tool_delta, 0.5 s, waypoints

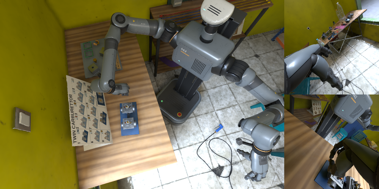R -150 922 402, 0 100 -1, 97 0 25, 0, tips 17 34 108, 24 53 109, 6 44 69, -13 42 61. L 460 826 -20, -1 100 0, -16 0 99, 96, tips 17 13 122, 29 -106 123, 6 -107 125, -18 -107 121. Base. Camera 1064, -3 92 39, 100 3 0

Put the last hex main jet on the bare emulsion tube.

R411502504500500459500t500502499i500498499m500500500r500500500 L500500500500500500500 B500500500
